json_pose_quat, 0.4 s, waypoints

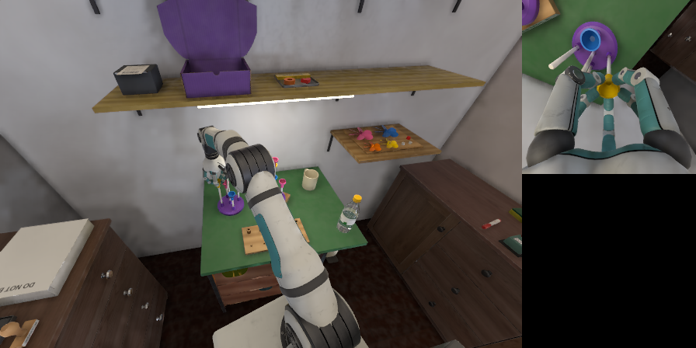R 753 52 1012, 1 0 -100, 59 81 0, 31, tips 0 -24 146, 21 -7 145, 13 18 145, -15 19 146, -23 -8 146. Base. Camera 20 152 1669, 69 -31 -66, -42 -91 0
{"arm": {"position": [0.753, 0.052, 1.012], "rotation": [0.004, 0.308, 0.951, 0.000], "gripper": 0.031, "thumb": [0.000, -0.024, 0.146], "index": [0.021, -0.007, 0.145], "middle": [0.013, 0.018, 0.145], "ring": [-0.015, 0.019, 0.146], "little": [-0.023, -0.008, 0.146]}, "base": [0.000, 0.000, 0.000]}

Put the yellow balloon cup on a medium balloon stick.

{"arm": {"position": [0.752, 0.052, 1.010], "rotation": [0.002, 0.308, 0.951, 0.000], "gripper": 0.028}}
